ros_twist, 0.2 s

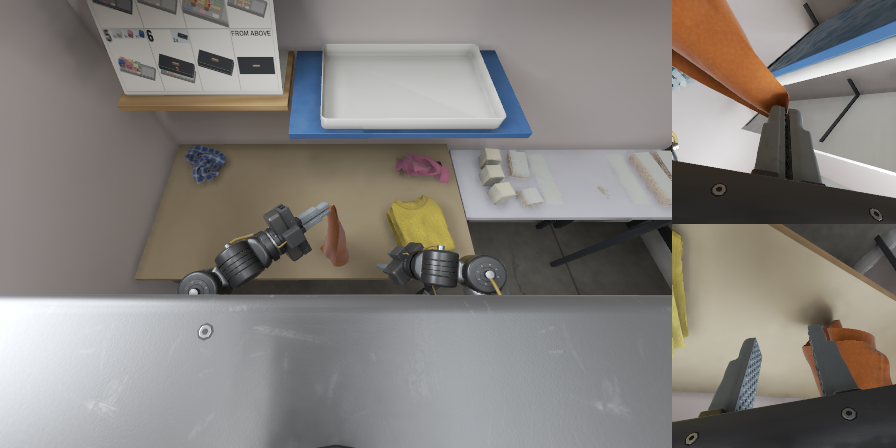R 341 -143 910, 36 36 -86, -71 71 0, 40. L 394 27 1118, 63 -77 -5, 53 39 75, 2. Base. Head 0 64. Camera 112 0 1617, 44 0 -90, 0 -100 0

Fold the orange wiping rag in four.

right_twist: {linear: {x: 0.002, y: -0.001, z: 0.000}, angular: {x: 0.00, y: 0.00, z: 0.00}}
right_gripper: {position: 0.040}
left_twist: {linear: {x: 0.045, y: 0.008, z: -0.068}, angular: {x: 0.11, y: 0.23, z: 0.03}}
left_gripper: {position: 0.000}
cmd_vel: {linear: {x: 0.000, y: 0.000}, angular: {z: 0.00}}
head: {pan: 0.00, tilt: 0.00}
